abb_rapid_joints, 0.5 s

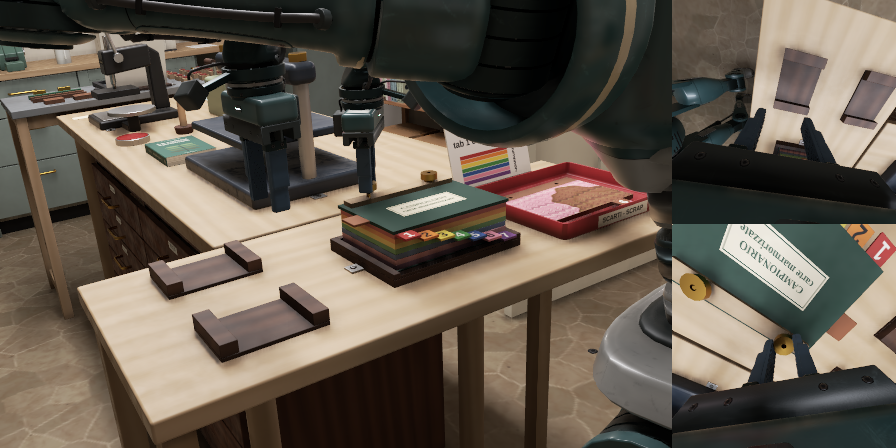R joints 86 17 -97 78 -93 81 -158, 518 -56 111, 2 -1 -100, -62 78 -2, 25. L joints 106 53 -108 119 -84 81 -36, 393 208 185, 0 0 -100, 99 -16 0, 50. Torso joints 451. Base. Camera -252 615 423, 74 -58 -35, -64 -77 -8
T_ROB_R: MoveAbsJ [86.2,17.4,-96.7,77.5,-93.0,81.4,-157.8], vmax, fine, tool0;
T_ROB_R: g_MoveTo 25.0;
T_ROB_L: MoveAbsJ [106.2,53.3,-107.8,118.9,-83.5,81.3,-35.6], vmax, fine, tool0;
T_ROB_L: g_MoveTo 50.2;
Set_torso [451.1];
Set_base [0.0,0.0,0.0];

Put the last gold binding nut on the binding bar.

T_ROB_R: MoveAbsJ [85.5,17.2,-97.0,77.1,-93.4,80.8,-158.0], vmax, fine, tool0;
T_ROB_R: g_MoveTo 16.1;
T_ROB_L: MoveAbsJ [106.2,53.2,-107.8,118.8,-83.5,81.3,-35.7], vmax, fine, tool0;
Set_base [-0.1,0.2,0.0];
